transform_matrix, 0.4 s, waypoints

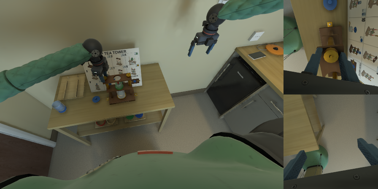R 662 -476 338, 0 0 -100, 0 -100 0, 110. L 656 117 248, 0 0 -100, 94 -34 0, 37. Base. Camera 133 -16 806, 54 -11 -84, -19 -98 0
right matrix: 1.000 0.000 -0.001 0.662 0.000 -1.000 0.003 -0.476 -0.001 -0.003 -1.000 0.338; gripper: 0.110
left matrix: 0.339 0.941 0.003 0.656 0.941 -0.339 0.004 0.117 0.004 0.001 -1.000 0.248; gripper: 0.037
base: 0.000 0.000 0.000

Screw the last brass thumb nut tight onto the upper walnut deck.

right matrix: 1.000 0.000 -0.001 0.662 0.000 -1.000 0.002 -0.476 -0.001 -0.002 -1.000 0.338
left matrix: 0.167 0.986 0.000 0.657 0.986 -0.167 0.006 0.116 0.006 -0.001 -1.000 0.248; gripper: 0.000
